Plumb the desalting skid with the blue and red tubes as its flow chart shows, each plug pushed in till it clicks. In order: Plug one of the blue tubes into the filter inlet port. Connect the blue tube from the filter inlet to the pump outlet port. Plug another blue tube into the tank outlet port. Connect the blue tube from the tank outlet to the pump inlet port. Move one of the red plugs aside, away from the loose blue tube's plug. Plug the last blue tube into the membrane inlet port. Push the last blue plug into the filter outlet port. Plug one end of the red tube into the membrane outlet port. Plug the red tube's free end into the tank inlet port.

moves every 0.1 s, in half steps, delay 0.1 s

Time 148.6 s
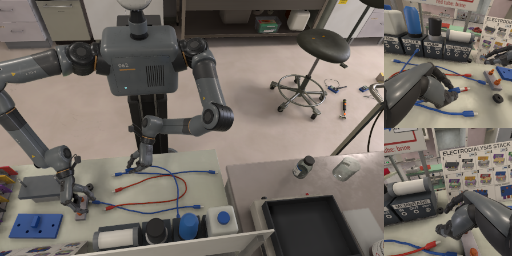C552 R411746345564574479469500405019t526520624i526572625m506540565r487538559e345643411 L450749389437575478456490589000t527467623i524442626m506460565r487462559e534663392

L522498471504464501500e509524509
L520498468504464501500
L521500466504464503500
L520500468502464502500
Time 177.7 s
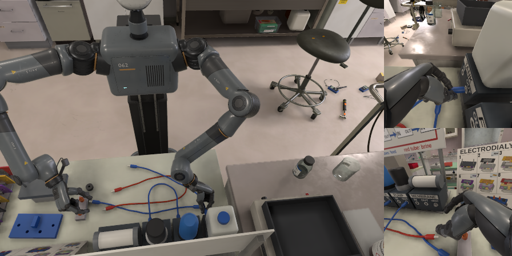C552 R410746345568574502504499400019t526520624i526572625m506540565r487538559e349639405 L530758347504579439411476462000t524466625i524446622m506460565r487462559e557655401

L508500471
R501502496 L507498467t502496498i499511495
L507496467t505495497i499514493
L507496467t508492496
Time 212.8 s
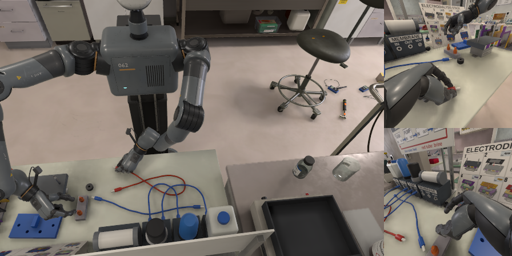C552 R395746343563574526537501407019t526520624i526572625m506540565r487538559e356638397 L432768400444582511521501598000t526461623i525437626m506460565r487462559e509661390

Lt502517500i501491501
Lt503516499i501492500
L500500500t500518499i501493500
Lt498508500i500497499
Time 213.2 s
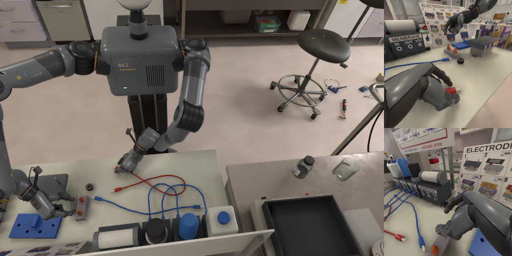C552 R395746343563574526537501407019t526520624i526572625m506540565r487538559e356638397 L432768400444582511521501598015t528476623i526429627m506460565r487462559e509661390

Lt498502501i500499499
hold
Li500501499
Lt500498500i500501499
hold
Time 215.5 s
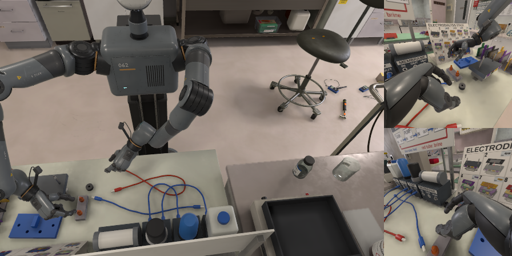C552 R396746343563574526537500407019t526520624i526572625m506540565r487538559e356638397 L428741385439578510517500599019t526480624i526428625m506460565r487462559e513637388

L478522410501494508500
L484552427501494508500
L487574446501496506500
L492574471501496504500
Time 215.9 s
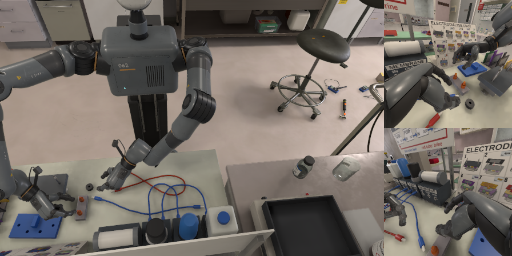C552 R396746343563574526537501407019t526520624i526572625m506540565r487538559e356638397 L423748368434575509514500599019t526479624i526428625m506460565r487462559e516645388

L497558490
L500532500
L502510502
hold
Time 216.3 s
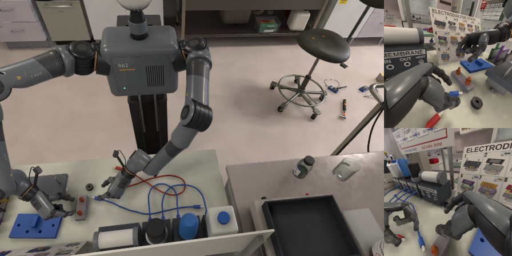C552 R395746343563574526537501407019t526520624i526572625m506540565r487538559e356638397 L422758365433574509513500599019t526479624i526428625m506460565r487462559e515658389

hold
L491506493500502502500
L480516487500504502500
L478530485500504500500
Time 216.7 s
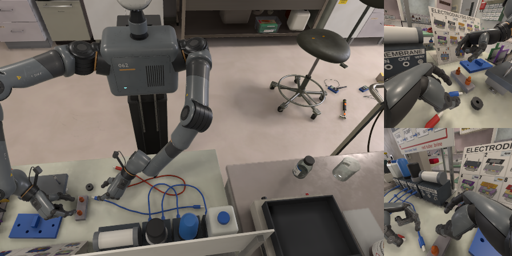C552 R395746343563574526537501407019t526520624i526572625m506540565r487538559e356638397 L421759364433573509513500599019t526479624i526428625m506460565r487462559e515660389

L482540487500506500500
L491538493
L498532498
L500522500
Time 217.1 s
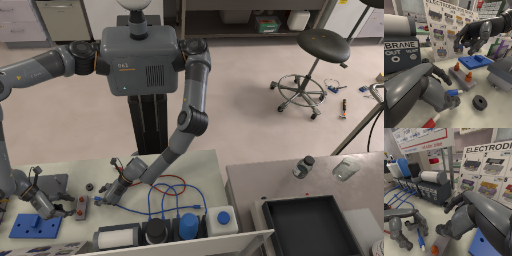C552 R395746343563574526537501407019t526520624i526572625m506540565r487538559e356638397 L418766362433573512517500599019t526479624i526428625m506460565r487462559e513669392

L500514500
hold
hold
Lt499500500
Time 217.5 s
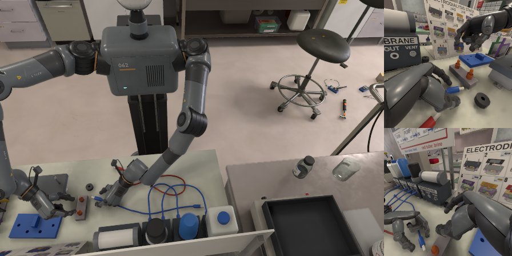C552 R395746343563574526537500407019t526520624i526572625m506540565r487538559e356638397 L418769361433573511517500599019t526479624i526428625m506460565r487463559e512672393

hold
Lt498500500
L500500502
L500496502t497500500
hold
Lt500501500
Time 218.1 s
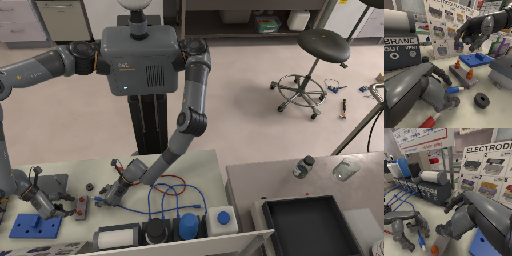C552 R395746343563574526537501407019t526520624i526572625m506540565r487538559e356638397 L418769362433574511517500599019t525479624i526428625m506460565r487462559e512671393

L502500500t502500500
Lt503500500
Lt501495500i500505500
Lt500483501i499507501
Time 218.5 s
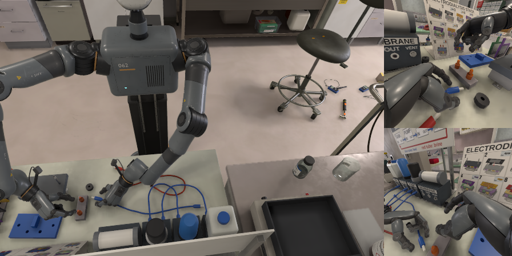C552 R395746343563574526537501407019t526520624i526572625m506540565r487538559e356638397 L418769362433573511517500599019t525480624i526428625m506460565r487462559e512671393

Li499507501
Lt499489500i499508500
Li499508499
Lt500497499i499509498
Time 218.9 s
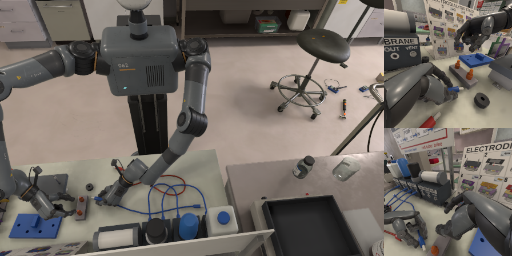C552 R395746343563574526537501407019t526520624i526572625m506540565r487538559e356638397 L418769362433573511517500599000t525465625i525436626m506460565r487462559e512671393

Lt500495498i499510498
Li499509497
Lt499493497
Lt500490496
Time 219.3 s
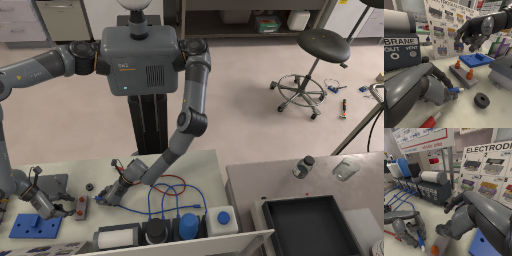C552 R395746343563574526537501407019t526520624i526572625m506540565r487538559e356638397 L418769362433573511517500599000t525466625i525440626m506460565r487462559e512671393

Lt500486495
hold
hold
hold
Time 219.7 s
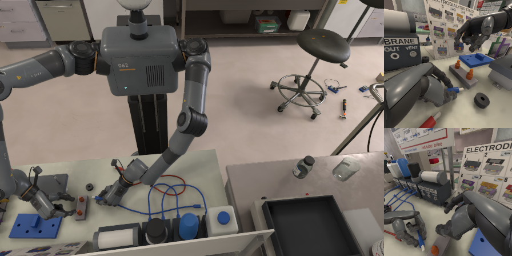C552 R395746343563574526537501407019t526520624i526572625m506540565r487538559e356638397 L418769362433573511517500599000t524464624i525439626m506460565r487462559e512671393

L498488498
L499476494
L508462487500490500500e506464489
L515454482502478498500e504450486
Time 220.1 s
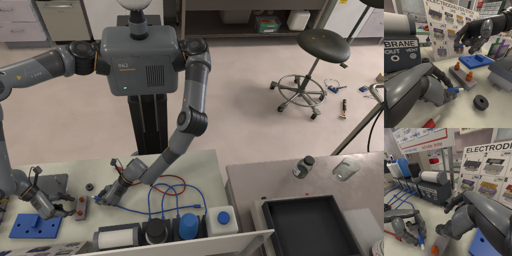C552 R395746343563574526537501407019t526520624i526572625m506540565r487538559e356638397 L418766361433573511517500599000t524464623i525438626m506460565r487462559e512669392

L521464483504470499500e493452489
L520480489504466499500e483466494
L519490491504464499500
L519494493506462499500
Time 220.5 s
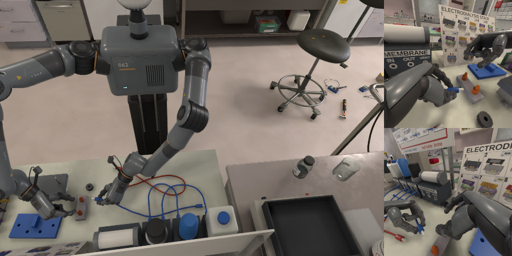C552 R396746343563574526537501407019t526520624i526572625m506540565r487538559e356638397 L421759357432574499496497600000t524464623i525438626m506460565r487462559e511660390

L519496494506462499500
L517498494504464499500
L517498494504464499500
L517498496506462501500
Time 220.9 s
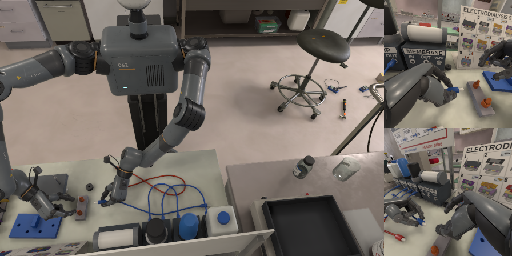C552 R395746343563574526537501407019t526520624i526572625m506540565r487538559e356638397 L426758355435574483469494595000t524464623i525438626m506460565r487462559e508658389

L517500496506462501500
L517500496506464501500
L519500494504464501500
L521500495504462503500
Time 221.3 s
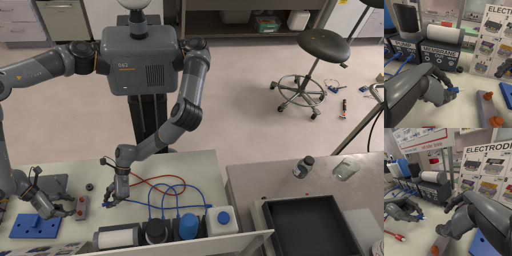C552 R395746343563574526537501407019t526520624i526572625m506540565r487538559e356638397 L429757353440575471446490584000t524464623i525438626m506460565r487462559e506659390

L523500495504462503500
L521498495504464503500
L521498495504464503500e499522504
L519500496504462503500
